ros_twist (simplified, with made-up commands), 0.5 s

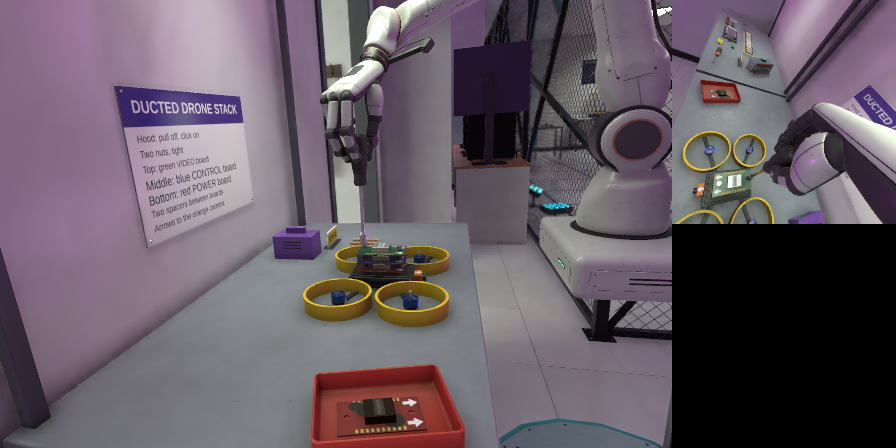R 571 69 1154, 0 3 -100, 53 85 3, 24, tips 21 43 176, 33 87 178, 9 89 178, -15 61 80, -31 59 72. Base. Camera 383 887 1215, 28 -93 -25, -96 -27 -8

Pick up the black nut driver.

twist: {linear: {x: -0.001, y: -0.003, z: -0.009}, angular: {x: 0.00, y: 0.00, z: 0.00}}
gripper: {position: 0.009}
thumb: {thumb_x: 0.000, thumb_y: 0.000, thumb_z: 0.000}
index: {index_x: 0.001, index_y: 0.003, index_z: 0.001}
middle: {middle_x: 0.000, middle_y: 0.000, middle_z: 0.000}
ring: {ring_x: 0.000, ring_y: 0.000, ring_z: 0.000}
little: {little_x: 0.000, little_y: 0.000, little_z: 0.000}
cmd_vel: {linear: {x: 0.000, y: 0.000}, angular: {z: 0.000}}
